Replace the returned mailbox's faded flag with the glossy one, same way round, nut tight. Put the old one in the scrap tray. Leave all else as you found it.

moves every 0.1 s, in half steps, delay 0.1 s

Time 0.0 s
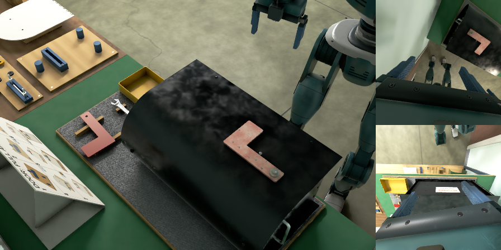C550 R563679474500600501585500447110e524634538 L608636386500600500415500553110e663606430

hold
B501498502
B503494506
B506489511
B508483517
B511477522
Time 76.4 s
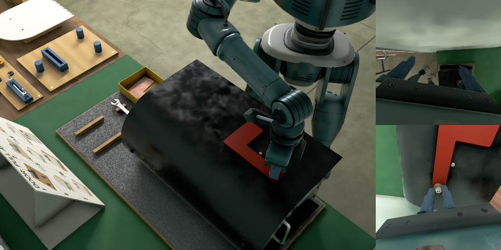C550 R555707387500600500539500592020e516644450 L612627374527594481413515453110e642601439

R500500500498396501500
R498500501500386500500
R498500501500384500500
R500500500500384500500
R500500500500384500500
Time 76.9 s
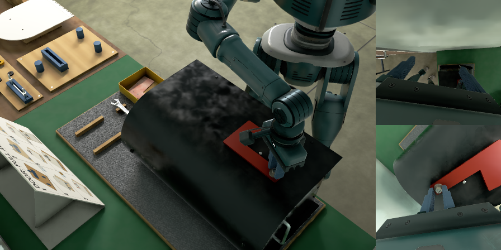C550 R555707387500600500445500584020e515646450 L612627374527594481413515453110e642601439

R500500500497382500500
R500500500497384500500
R500500500500384500500
R500500500500384500500
R500502500500382500500
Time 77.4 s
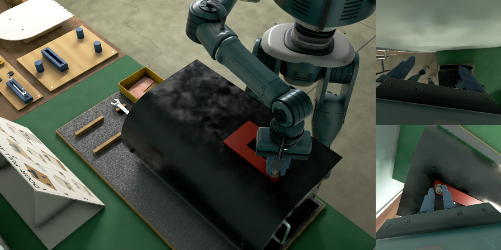C550 R555707387500600500401500490020e515647450 L612627374527594481413515453110e642601439

R500500500498384501500
R500500500497384500500
R500500500499384498500
R499500498500384500500
R499500498500384500500
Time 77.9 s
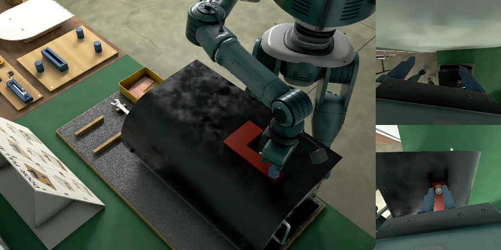C550 R555707387500600500463500407020e515649450 L612627374527594481413515453110e642601439

R500500500500382500500
R500500500500384500500
R500500500498384501500
R500500500498384501500e500498500
R500500500500384500500
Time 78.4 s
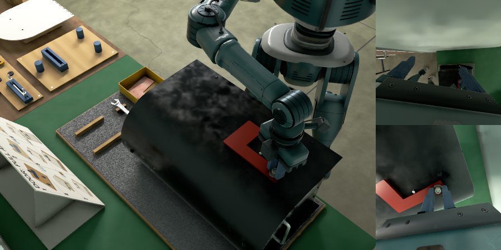C550 R555707387500600500566500424020e515650450 L612627374527594481413515453110e642601439

R500500500500384500500
R500500500500382500500
R500500500500408500480
R500500500500456500500
hold
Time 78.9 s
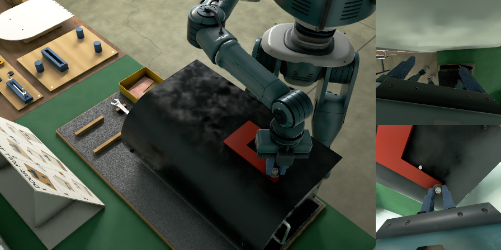C550 R555707387500600500600500509013e515650450 L612627374527594481413515453110e642601439

hold
R500500500500528500500
R500500500500574500500
R500500500500604500500
R501500502500614500500
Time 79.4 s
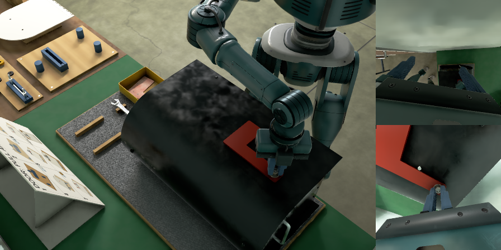C550 R555707387500600500597500475012e515650450 L612627374527594481413515453110e642601439

R501500502500616500500
R503500500502618499500e500490503
R503500500502618499500
R503500500500616500500
R503500500502616499500
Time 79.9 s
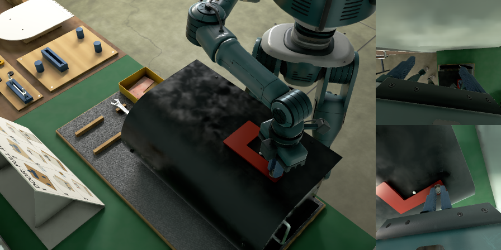C550 R554707387500600500523500403012e514648451 L612627374527594481413515453110e642601439

R502500499502616499500
R502500499500616500500
R503500497500618500500
R503500497502618499500
R503500497502616499500
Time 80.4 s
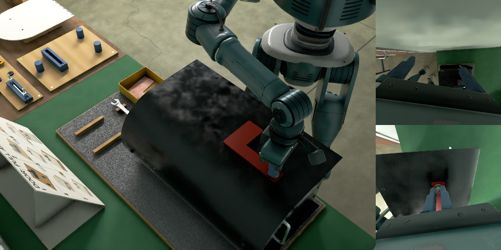C550 R555707387500600500424500434012e515648450 L612627374527594481413515453110e642601439

R503500497500616500500
R503500497500616500500
R502500496499616498500
R502500496500618500500e503492500
R500500497500618500500
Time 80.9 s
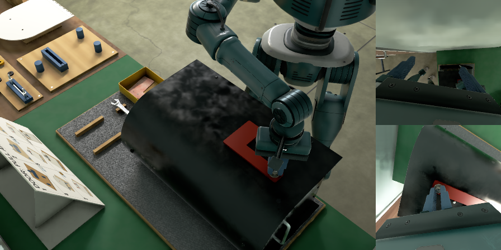C550 R555707387500600500407500536012e515646450 L612627374527594481413515453110e642601439

R500500497500618500500
R500500497500618500500
R500500497500618500500
R500500497502616499500
R502500499502616499500
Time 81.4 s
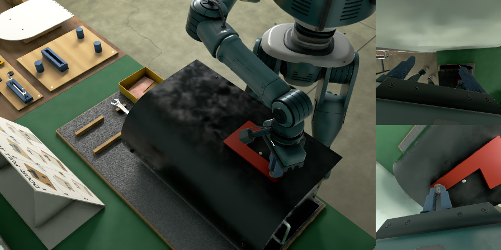C550 R555707387500600500490500599012e515645451 L612627374527594481413515453110e642601439

R502500499500590500500e504488499
R502500499500546500500
hold
hold
R500500500500498500510
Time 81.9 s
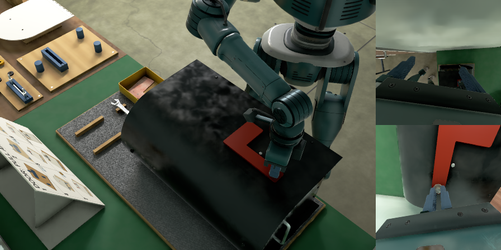C550 R555707387500600500541500591012e515643451 L612627374527594481413515453110e642601439

R500500500500498500508
R500500500500500500500
hold
R500500500500492500500
R500500500500452500500
